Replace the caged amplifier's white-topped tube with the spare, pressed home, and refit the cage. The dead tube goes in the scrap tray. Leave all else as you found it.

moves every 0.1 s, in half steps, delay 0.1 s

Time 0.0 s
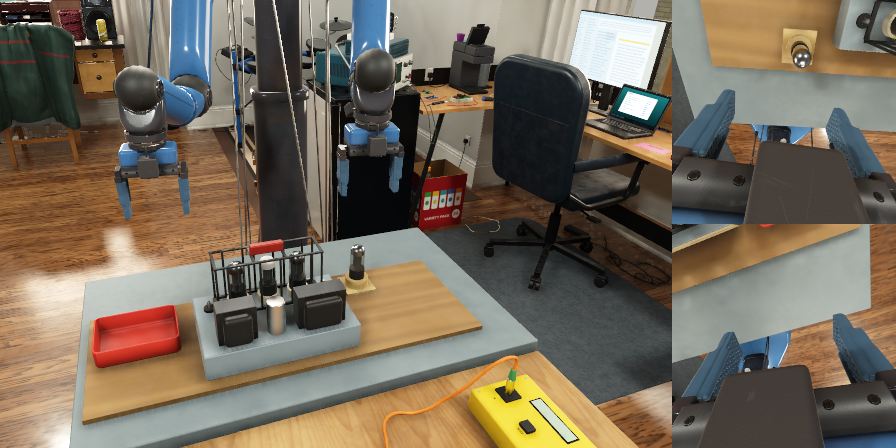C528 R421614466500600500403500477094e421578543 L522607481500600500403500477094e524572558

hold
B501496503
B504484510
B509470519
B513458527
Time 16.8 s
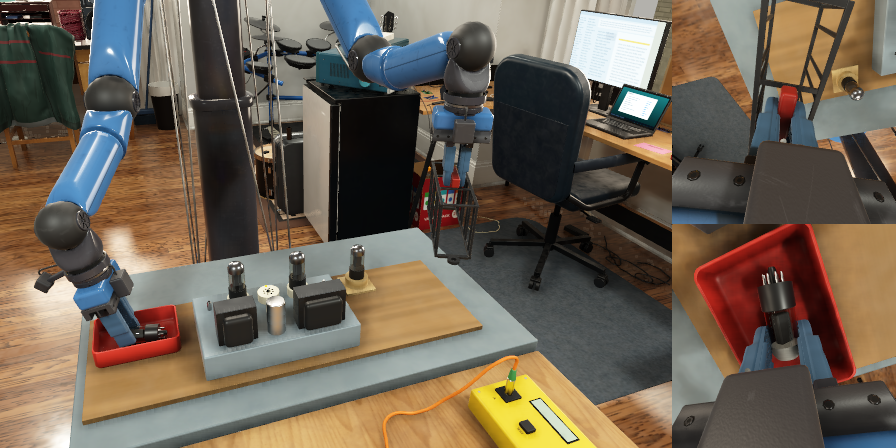C528 R416655426527596504514501401028e396569498 L558593460500600501400500509014e523552530

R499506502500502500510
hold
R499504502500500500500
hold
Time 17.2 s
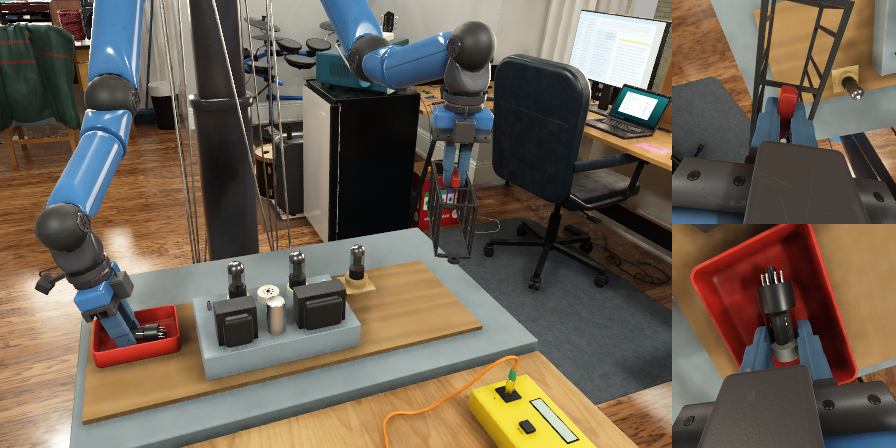C528 R416656426528596504513500401028e396569497 L558593460500600500400500509014e523552530

hold
hold
R500496500
hold
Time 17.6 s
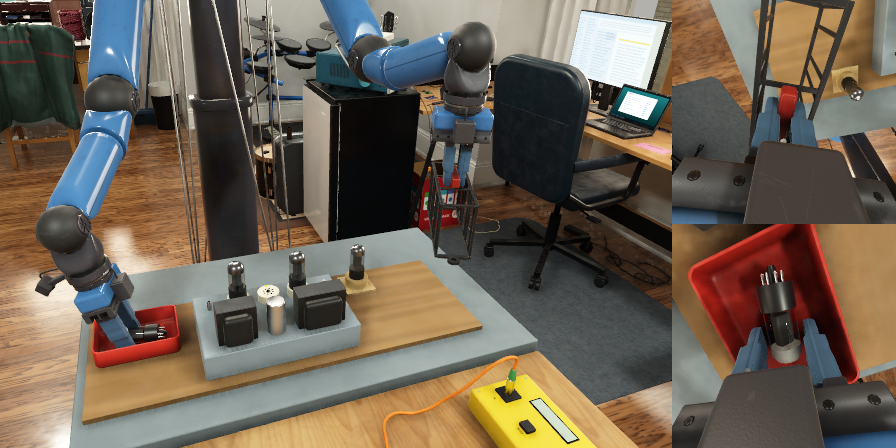C528 R416656426527596504513500401038e396569497 L558593460500600501400500509014e523552530

hold
hold
R500490500
R500474500
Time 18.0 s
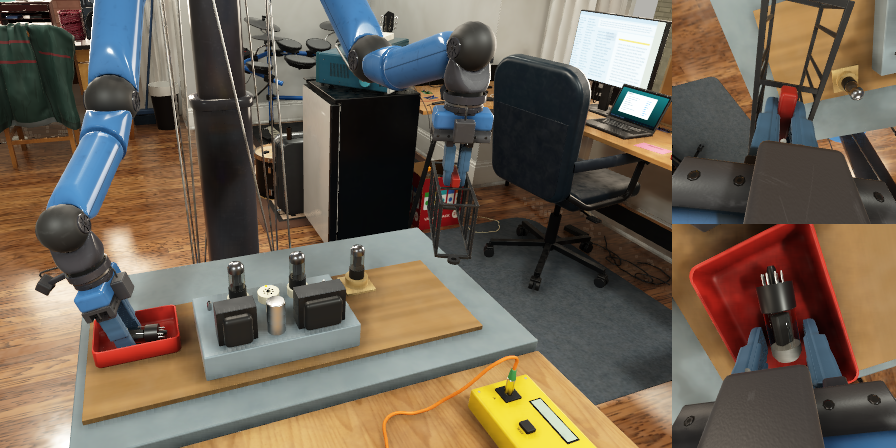C528 R416656426527596504513500401038e396569497 L558593460500600500400500509014e523552530

R501444503
R503416504
R513402509500502500500
R528400515500504500500
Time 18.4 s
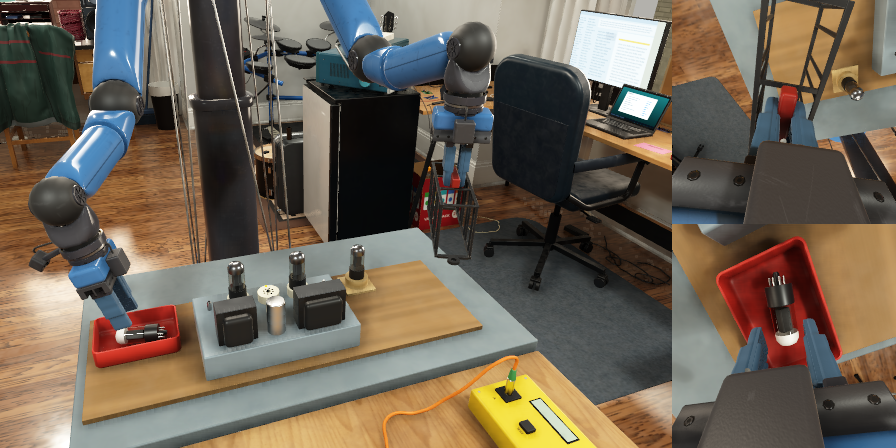C528 R416641426527596503513500401038e396572502 L558593460500600501400500509014e523552530

R549410524502506501500
R567422531502508501500
R582442537502510501500
R592462544503512504507
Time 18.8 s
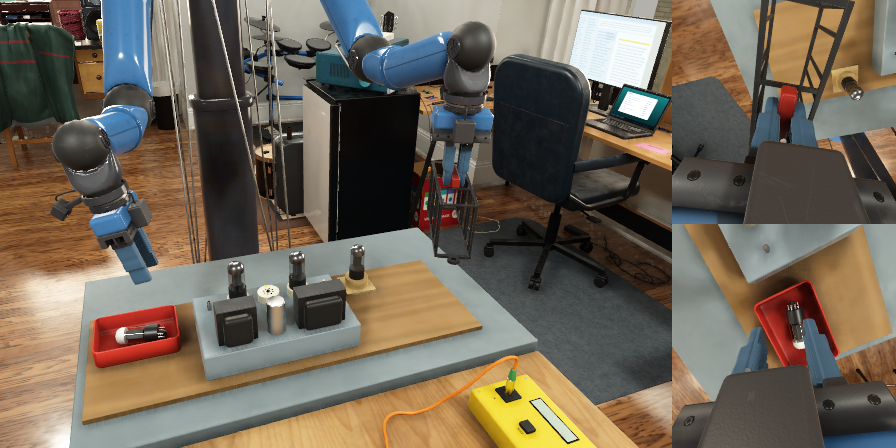C528 R428623431526596502507500400038e399576508 L558593460500600501400500509014e523552530

R595480546501514503500
R595492546502514501500
R595498544502512501500
R595498544501512503500
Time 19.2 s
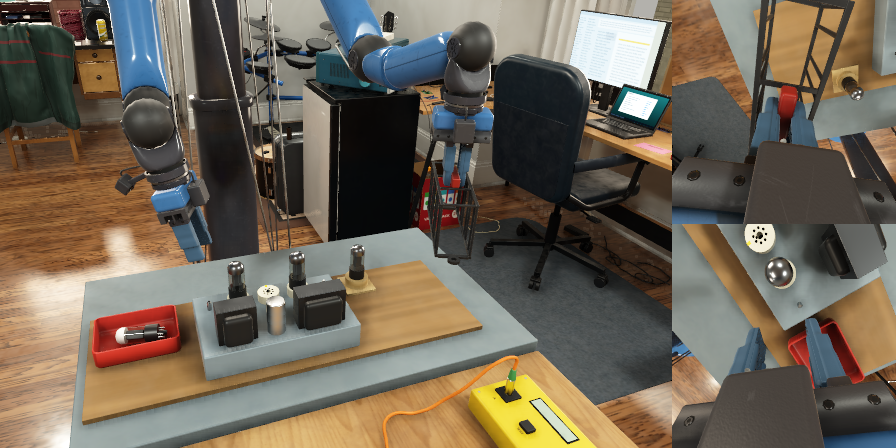C528 R449619441524597500497501400045e406578514 L558593460500600501400500509014e523552530

R594500545501512503500
R594500545500512500500
R595498544500512500500
R594498545501512503500
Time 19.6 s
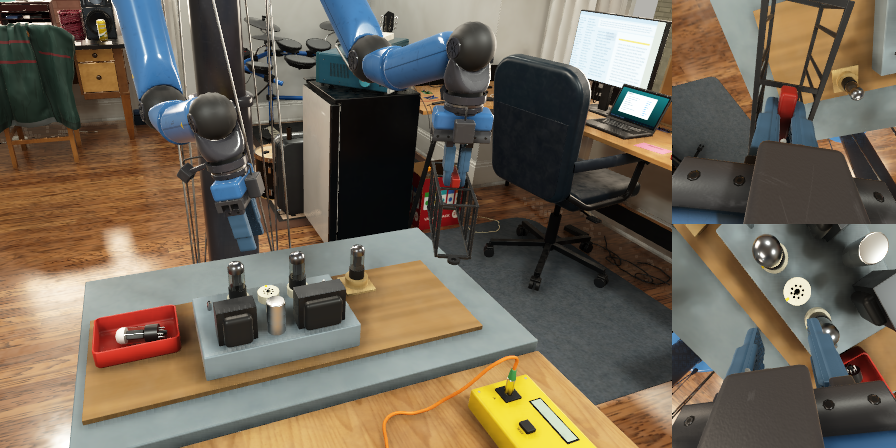C528 R471619451522597498487501401045e414578518 L558593460500600501400500509014e523552530

R592498544501514503500
R593498543501514503500
R592498544501512503500
R594500545500512500500
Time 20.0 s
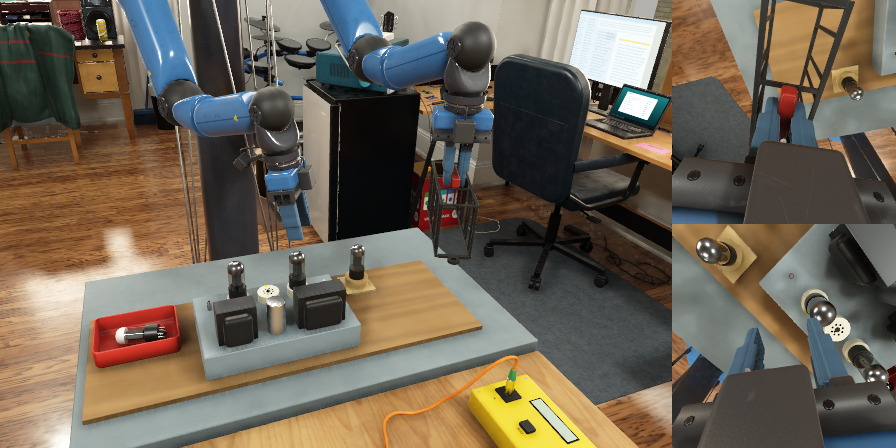C528 R492619461519598496477501403045e424575519 L558593460500600501400500509014e523552530

R592512544500512500500
R588524543499512502500
R574538535499510502500
R556546527500506500500
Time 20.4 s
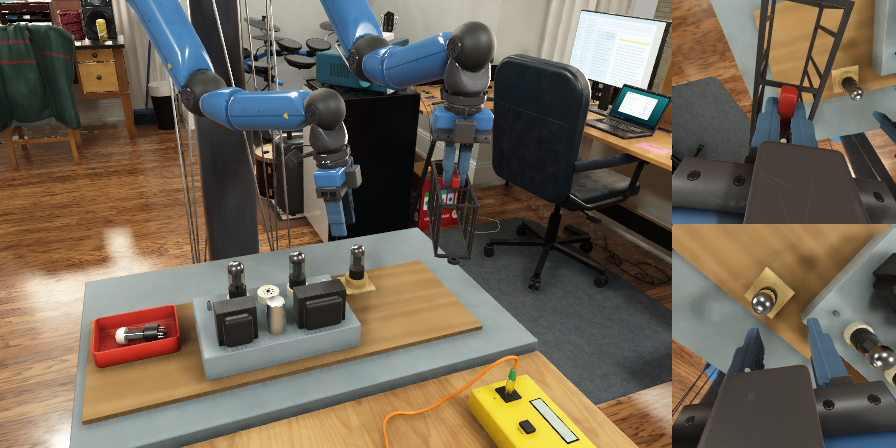C528 R512623471517598494468500405045e435570521 L558593460500600501400500509014e523552530

R530536516500504500500
R511518506
R502506501
hold
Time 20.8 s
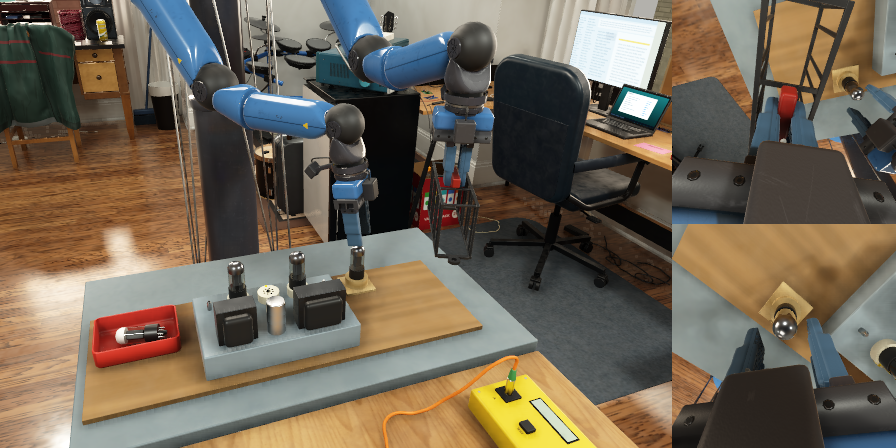C528 R518630474516599494466500406045e441567521 L558593460500600501400500509014e523552530

hold
hold
R499512502
R499528502
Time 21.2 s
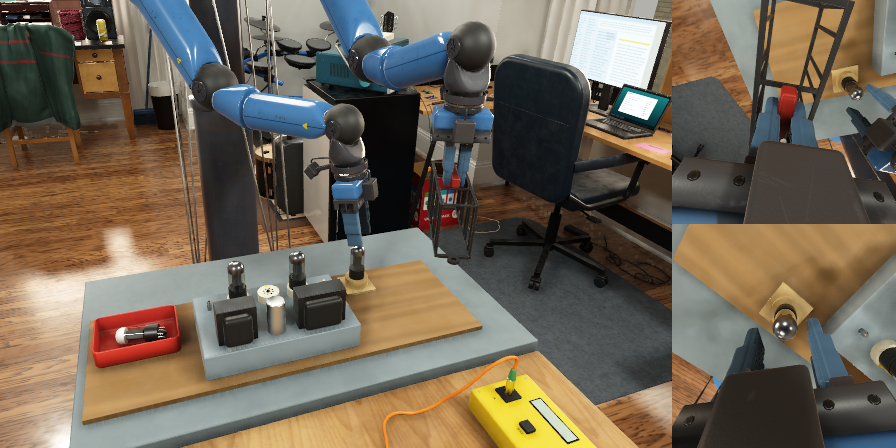C528 R518630473517598494466500406045e441567521 L558593460500600501400500509014e523552530

R497546501
R497556501500500500460
R497546501500500500460
R499528502500500500460
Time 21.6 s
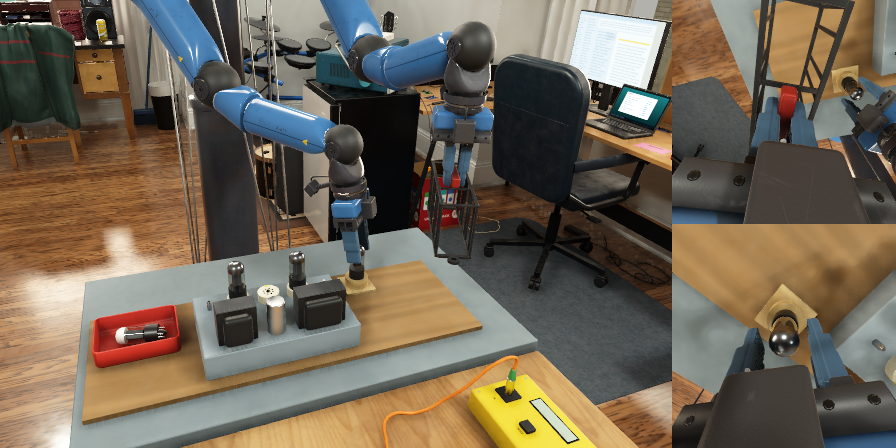C528 R518641474516599494466500406045e443565520 L558593460500600501400500509014e523552530

R499510502500500500461
R499504502
hold
hold
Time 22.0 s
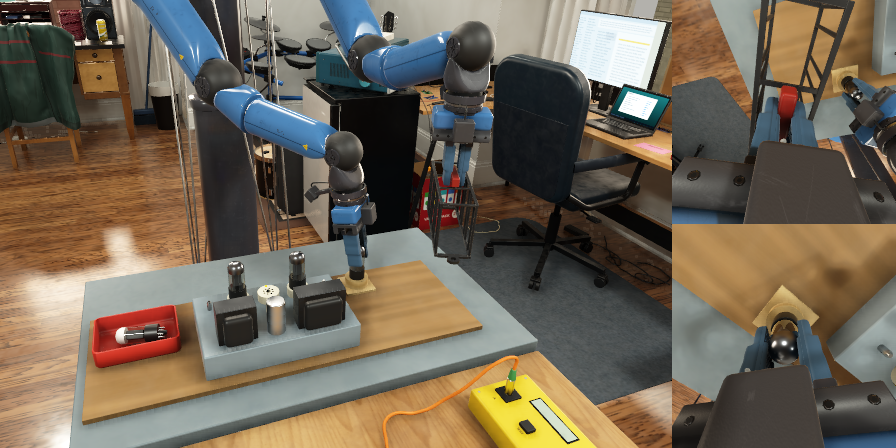C528 R518643474516599494466500406028e444564519 L558593460500600500400500509014e523552530

L500498500
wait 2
R499494502
R499478502
R500444500
R497416501
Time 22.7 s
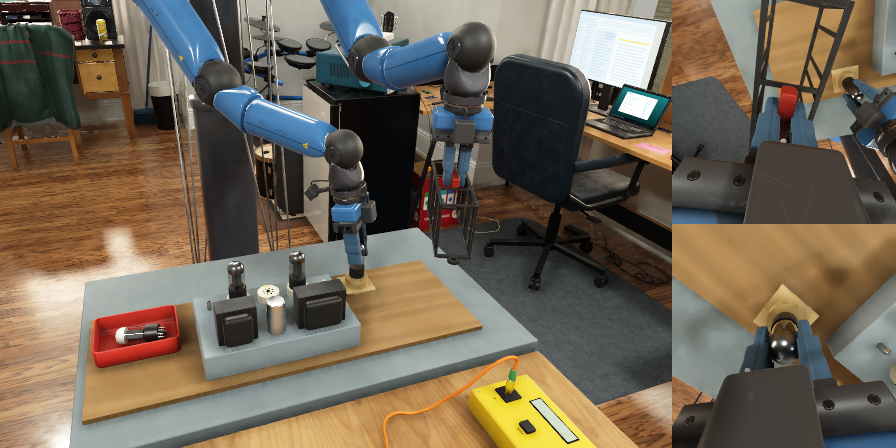C528 R518641474516599494466500406028e443565520 L558593460500600501400500509014e523552530

R490400497
R481396490
R465402477
R446412465
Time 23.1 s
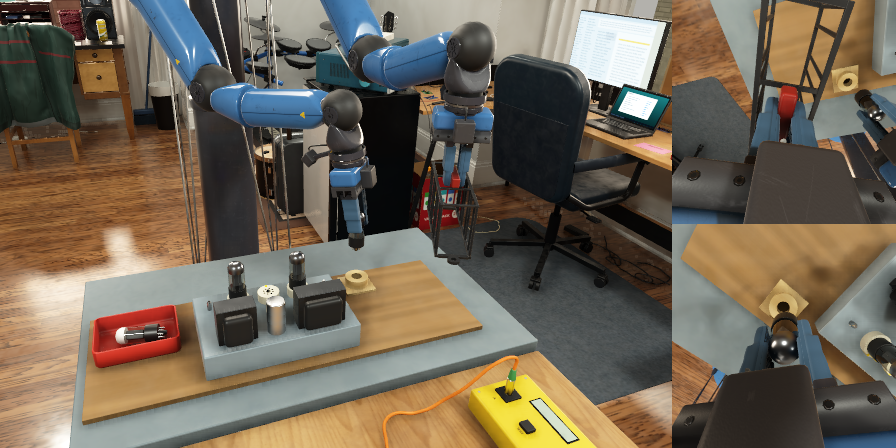C528 R516621473517598494466500406028e440567521 L558593460500600500400500509014e523552530

R432430453
R421448444500498500500
R413470442
R413492442
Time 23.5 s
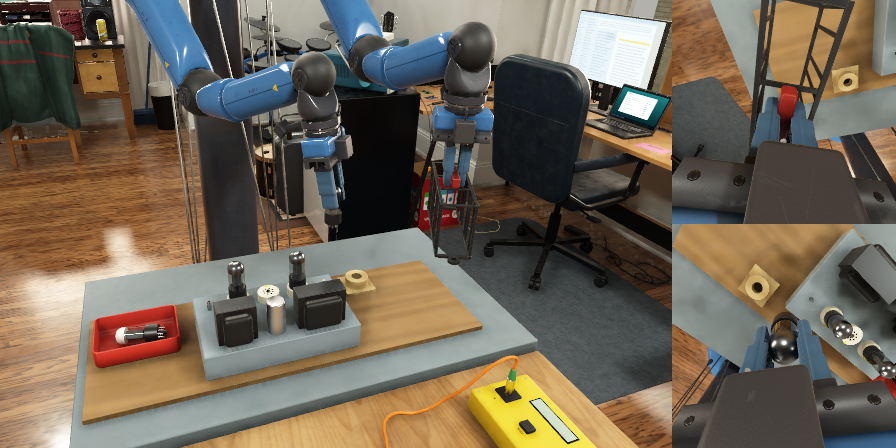C528 R502605462517598494466500406028e434569516 L558593460500600501400500509014e523552530

R413518442
R418538445
R432562453
R447578463
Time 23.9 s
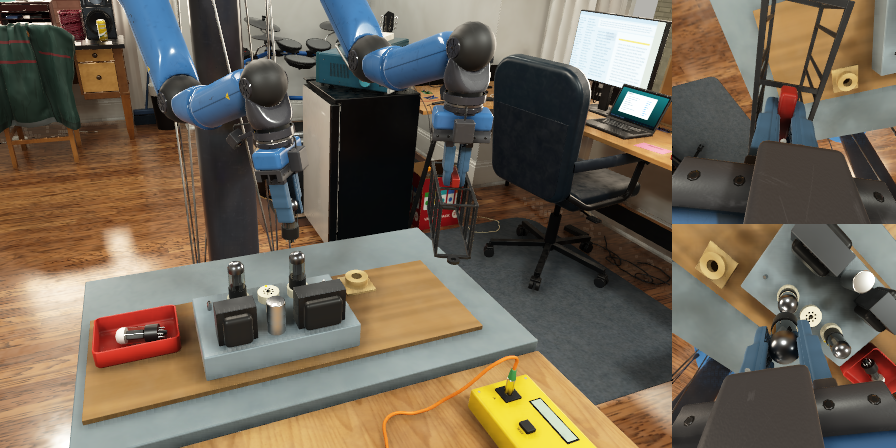C528 R483608450517598495467501406028e425572513 L558593460500600500400500509014e523552530

R466576479
R484562492
R495534497
R497510501500498500500
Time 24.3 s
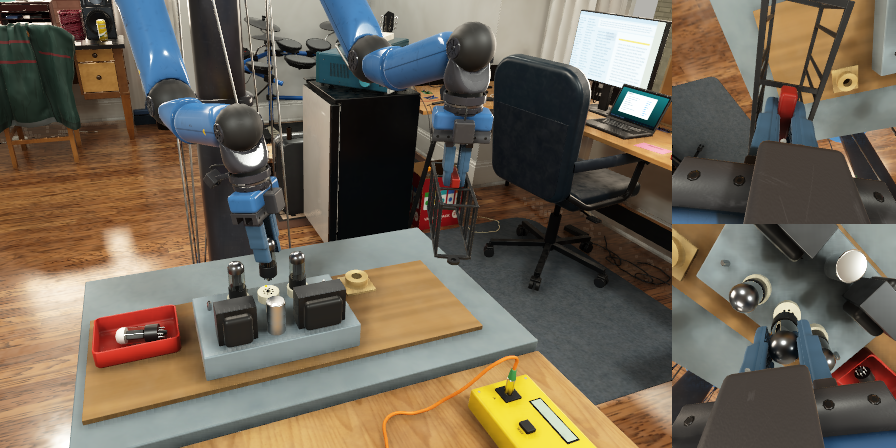C528 R476624444517598495467501406028e420573513 L558593460500600501400500509014e523552530

R499502502
R499500502500500500500
hold
hold
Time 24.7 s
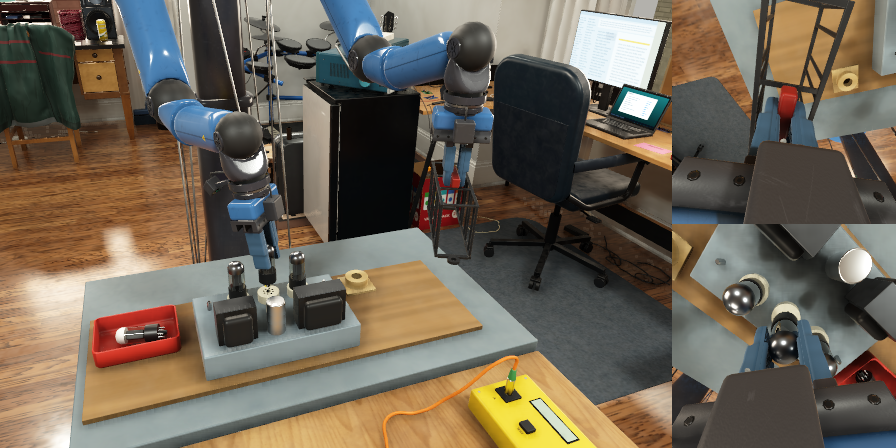C528 R475626444517598495467501405028e420573513 L558593460500600501400500509014e523552530

R500500500
R502504501
R502510501
R500518500
R497522501
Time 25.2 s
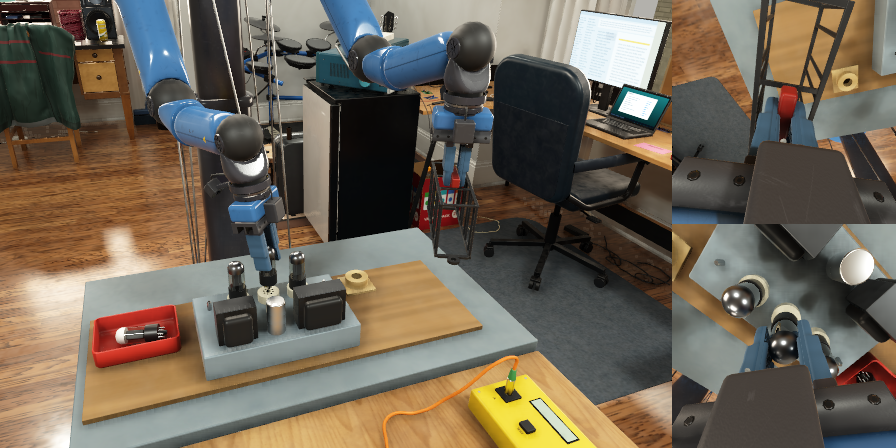C528 R476628444517598495467501405028e420573513 L558593460500600501400500509014e523552530

R497522501
R500522500
R500522500
R500520500
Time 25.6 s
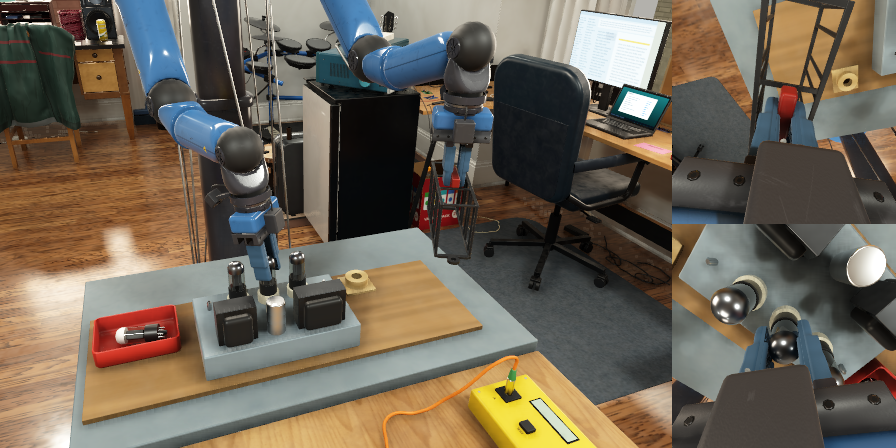C528 R475632444516599495467501405028e420573512 L558593460500600500400500509014e523552530

R500522500
hold
R500518500
R500508500
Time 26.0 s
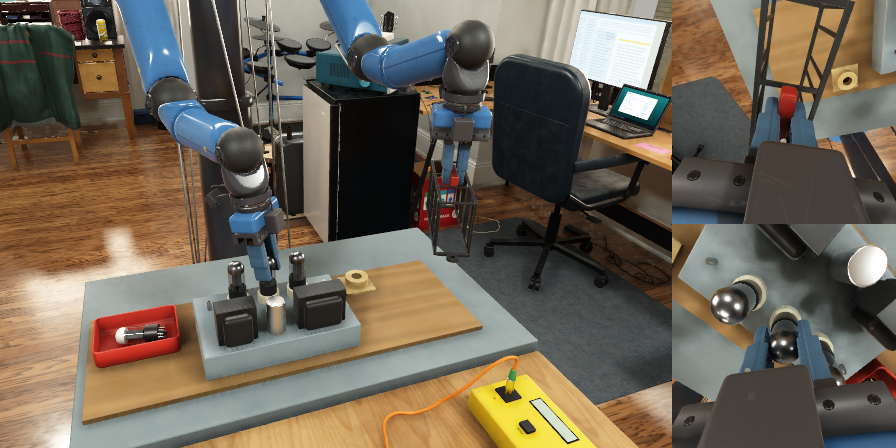C528 R475632444517598495467500405028e421573512 L557593461500600500400500509014e523552530

R500498500
R500494500
hold
R500492500
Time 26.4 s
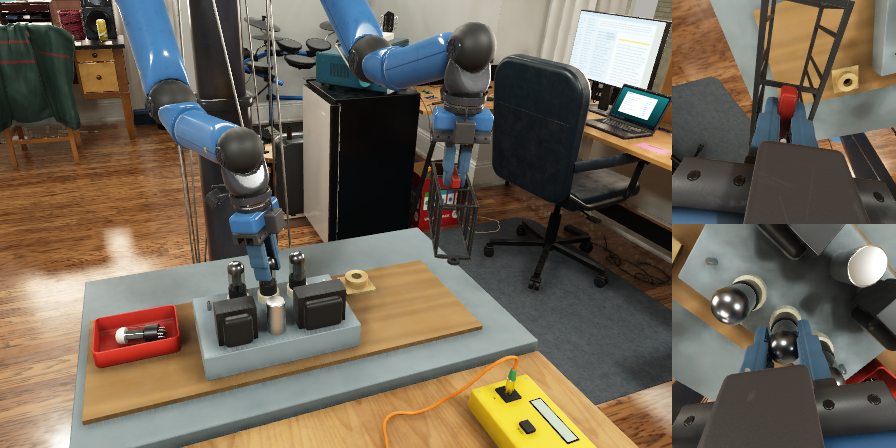C528 R475632444516599495467501405028e420574513 L558593460500600501400500509014e523552530

hold
hold
R500492500500500500518
hold
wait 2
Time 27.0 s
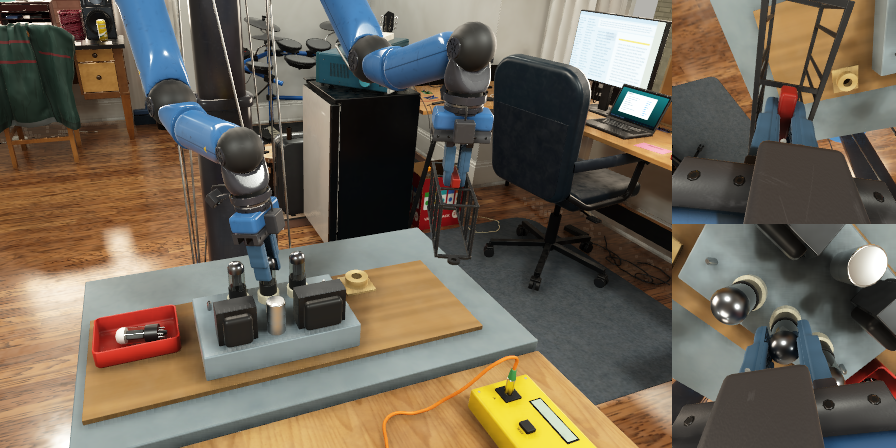C528 R475632444516599495467500406028e420574513 L558593460500600501400500509014e523552530

hold
R498500504500500500500
R499502502
hold
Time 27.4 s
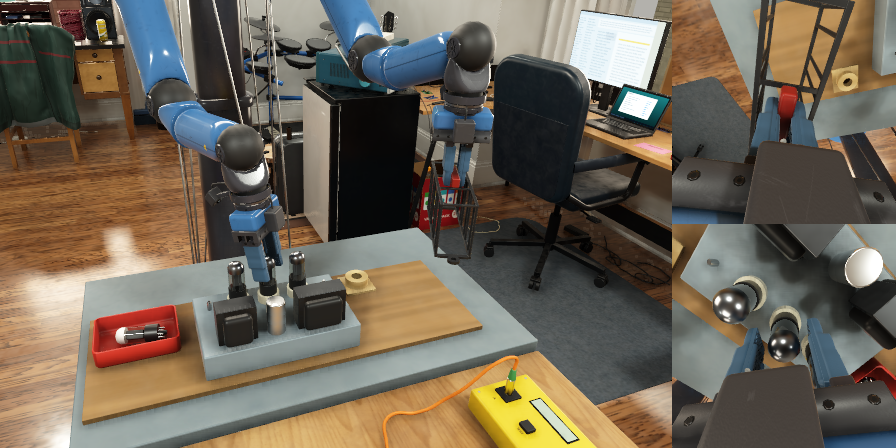C528 R476631444517598494467500406046e420573513 L558593460500600500400500509014e523552530

hold
hold
R499484502 L494496499500502500500
R499468502 L486496497500506500500
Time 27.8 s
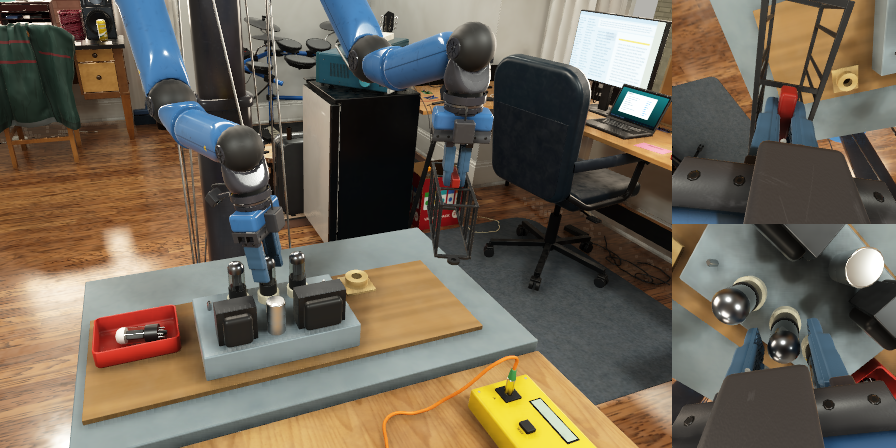C528 R476632443517598494467500406046e420573513 L558593460500600501400500509014e523552530

R497448501 L466496491500514500500
R491436500 L445496484500522500500
R471450496501500503500 L424496480500528500500
R444474491502500505500 L408498476500534500500
